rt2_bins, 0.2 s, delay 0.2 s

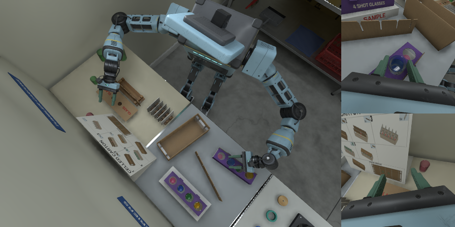R 611 -406 993, 78 18 -59, 23 -97 0, 68. L 549 393 880, 36 -72 -59, -90 -44 -1, 49. Base. Camera 801 128 2054, -28 -15 -95, -49 87 0

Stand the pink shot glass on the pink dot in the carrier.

0 141 113 145 128 128 122 97 124 134 144 129 129 128 98 128 128 128
